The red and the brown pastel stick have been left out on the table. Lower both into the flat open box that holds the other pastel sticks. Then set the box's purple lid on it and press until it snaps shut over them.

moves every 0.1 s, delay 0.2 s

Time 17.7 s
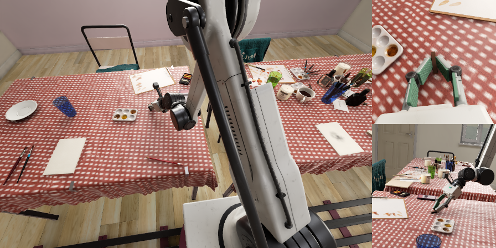C554 R453661404442565550566500576009e512522325

R528473533498494498500
R536479545498492497500
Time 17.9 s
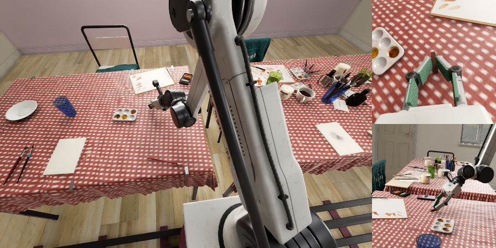C553 R454657406442566548564500577009e515518323

R542483550498492497500
R544487552498492497500
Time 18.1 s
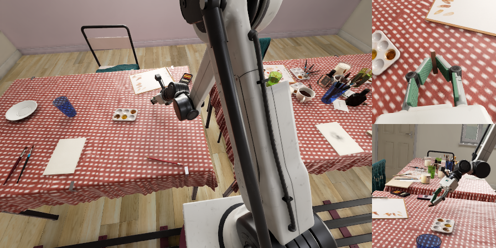C553 R459653412441567545561500579009e520517323

R545489553498492497500
R546492553498492497500
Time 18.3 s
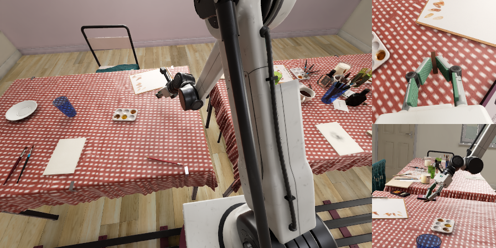C553 R466651420441569542557500582009e525517325

R547494554498492497500
R547496553498492497500
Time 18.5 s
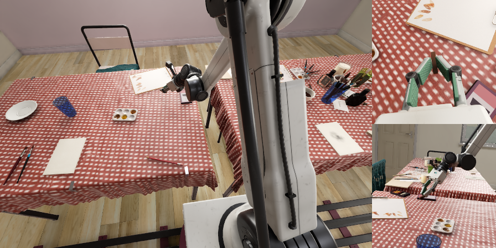C553 R473649429440570538553500585009e530518328

R548499552499492497500
R548501552499492497500
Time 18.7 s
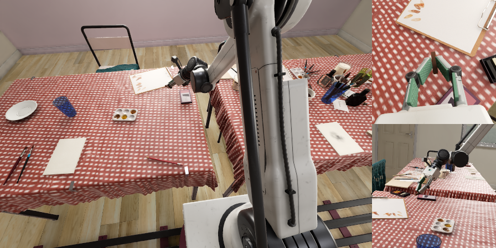C553 R480649437440572534550500587009e534521331

R548503552499492497500
R547505551499492497500
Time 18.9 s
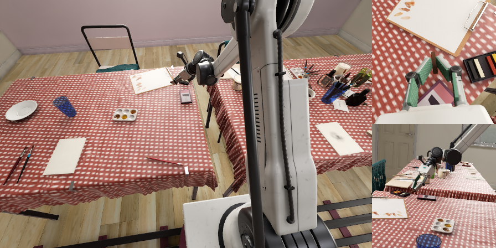C553 R488649445439573531546500589009e538524335

R544506549499492497500
R533509541499493497500
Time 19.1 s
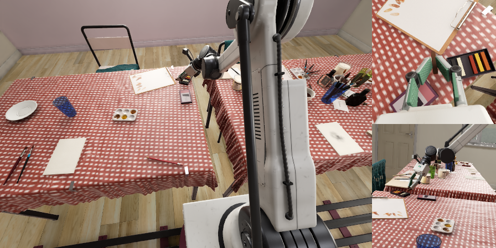C553 R495649453439574528541500591009e542529339

R520512531499494497500
R508510519
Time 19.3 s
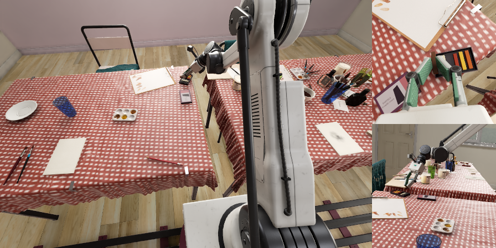C553 R501650461439576524537500593009e544535343

hold
hold
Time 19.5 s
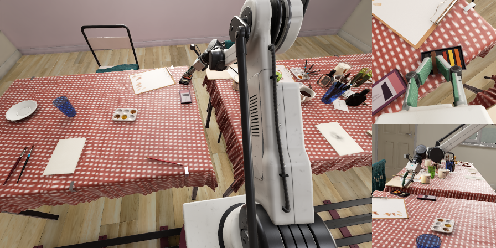C554 R503652464440577522535500594009e545539346

hold
hold
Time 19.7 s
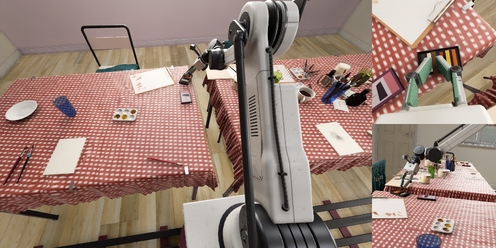C553 R503653465440577522534500594009e545540347

hold
R496510501
R493518502
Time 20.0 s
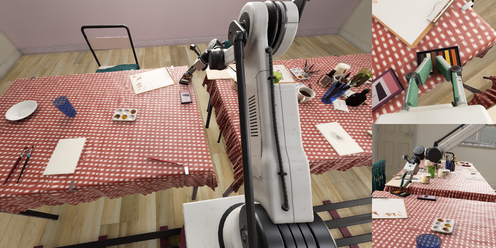C553 R503653465440577522534500594009e545540347

R493522503
R496519502
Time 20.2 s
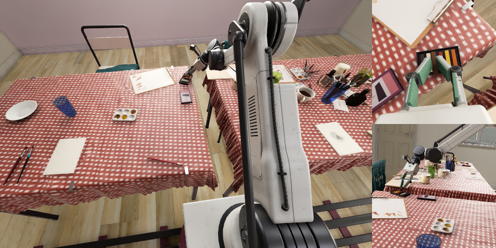C553 R503655466440577522534500594009e545541348

R499512501
R500506500500500500508
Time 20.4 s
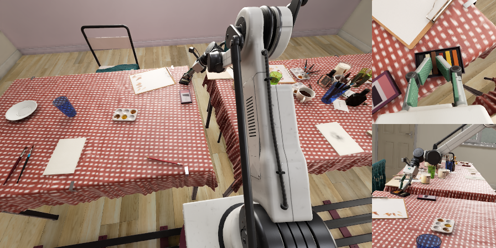C553 R502658466440577522534500594009e544544349

hold
hold
